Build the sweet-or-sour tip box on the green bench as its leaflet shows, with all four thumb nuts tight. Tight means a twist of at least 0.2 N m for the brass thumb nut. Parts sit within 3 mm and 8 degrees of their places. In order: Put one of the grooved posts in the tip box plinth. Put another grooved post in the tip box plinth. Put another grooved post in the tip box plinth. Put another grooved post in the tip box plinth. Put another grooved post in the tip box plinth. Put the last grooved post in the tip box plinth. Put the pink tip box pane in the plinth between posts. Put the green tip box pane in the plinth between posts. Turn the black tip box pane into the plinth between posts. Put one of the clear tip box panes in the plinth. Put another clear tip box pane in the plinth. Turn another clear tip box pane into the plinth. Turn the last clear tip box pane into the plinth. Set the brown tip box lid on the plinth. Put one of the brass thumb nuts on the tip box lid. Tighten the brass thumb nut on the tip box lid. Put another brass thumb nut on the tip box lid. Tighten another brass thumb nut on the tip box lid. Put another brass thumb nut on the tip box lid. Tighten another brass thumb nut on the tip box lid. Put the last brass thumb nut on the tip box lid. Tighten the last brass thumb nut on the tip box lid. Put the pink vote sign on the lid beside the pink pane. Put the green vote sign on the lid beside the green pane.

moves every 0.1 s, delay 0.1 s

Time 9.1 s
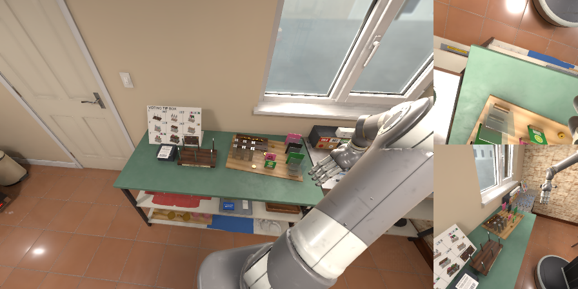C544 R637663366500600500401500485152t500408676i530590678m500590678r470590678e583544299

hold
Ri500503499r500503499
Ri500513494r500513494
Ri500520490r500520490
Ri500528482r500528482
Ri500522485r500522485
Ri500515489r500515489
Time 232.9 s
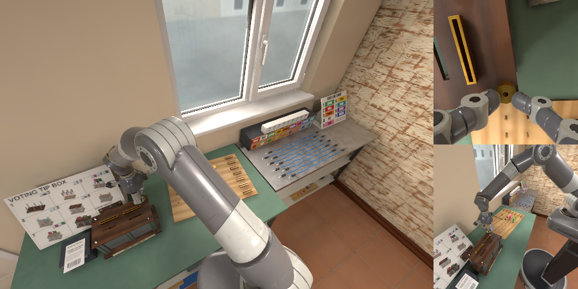C544 R408692358500600500464500593012t500482675i530625657m500517678r470625657e474564315

R500500500500447500500
R500500499500447500500
R500500500500447500500
R500500501500447500500
R500500500499448500500
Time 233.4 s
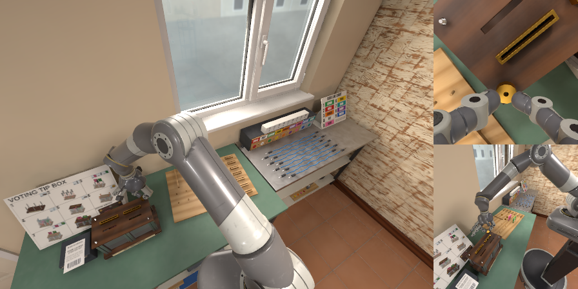C544 R408692358500600501401500516012t500482675i530625657m500517678r470625657e480565323

R500500500499448500500
R501500500500448500500
R501500500500449500500
R500500500500449500500
R500500500500450500500
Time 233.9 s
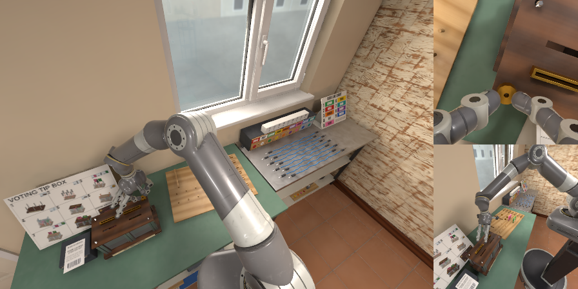C544 R408692358500600500442500418012t500482675i530625657m500517678r470625657e486569331

R500500500500460500500
R500500500500480500500
hold
hold
hold
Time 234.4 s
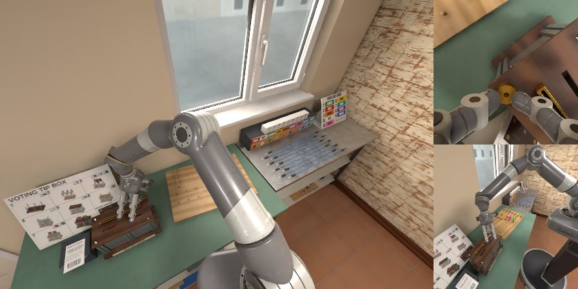C544 R408692358500600500476500403012t500482675i530625657m500517678r470625657e488570333

R500505500
R500509500500503500500
R500507500500522500500
R501506501500542500500
R501505501500550499500t500500501
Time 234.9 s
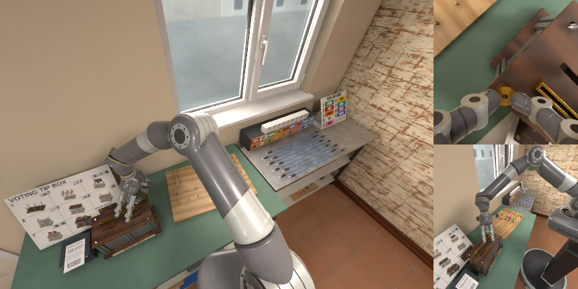C544 R408694358500600500454499411010t500482675i530625657m500515677r470625657e486570333

R501505501500552499500m500502502
R501505501501552499500
R502505501501553499500
R502506501500554500500t500499500m500503502
R502506501500554500500
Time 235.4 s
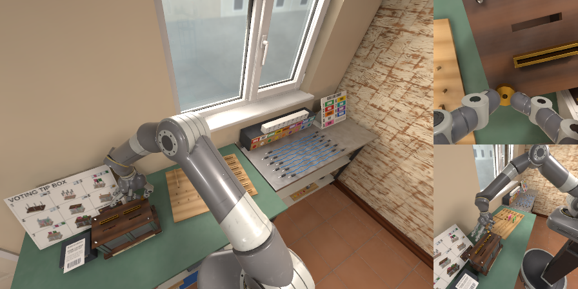C544 R408694358500600500400500491010t500482676i530625657m500515677r470625657e482567326

R502506501500554499500
R502506500500554499500m500503503
R502506500500554499500m500504503
R502506500499554500500
R502506500499554500500m500505503
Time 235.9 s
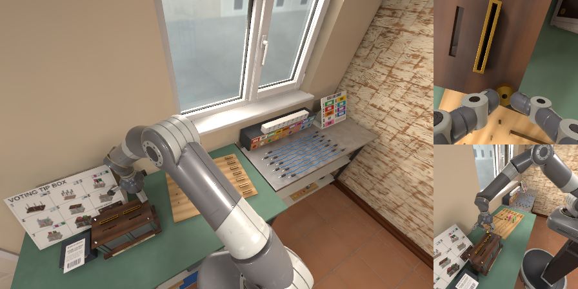C544 R408694358499600500451499587010t500481676i530625657m500515677r470625657e475565317

R502506500500555499500
R502506499500556499500m500506503
R501506499499557500500
R501506499499557500500m500507503
R501506499499556499500e488505487
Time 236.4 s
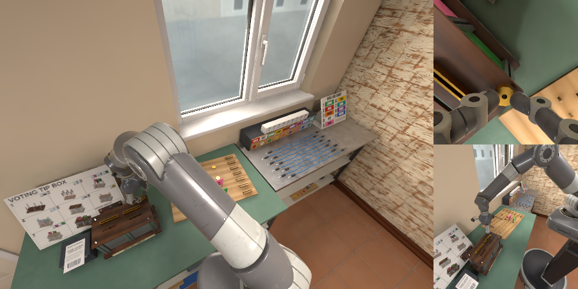C544 R408693358499600500544500590011t500481676i530625657m500515677r470625657e470564310

R501506499499556499500t500501500e488505487
R501506499500557500500m500507504e487506485
R501506499500557500500
R501506499500557500500m500508504
R500505499500549500500
